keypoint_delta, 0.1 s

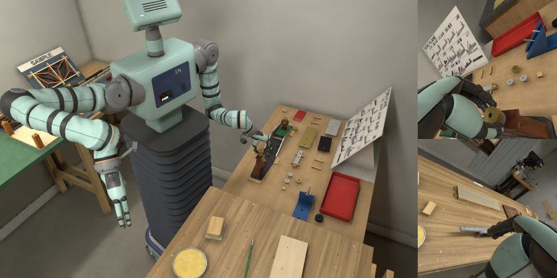R -252 662 529, 1 100 0, 29 0 -96, 81, tips 13 -10 103, 18 89 104, 3 90 105. L 189 939 1051, 0 100 0, -99 0 -14, 23, tips 13 -20 105, 21 -55 105, 5 -56 105. Base. Camera 1081, -3 63 77, 100 5 0

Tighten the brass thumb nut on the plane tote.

R501499503500500499500500499 L500500501519501515483501487t501485497i499504499m500505498 B500500500
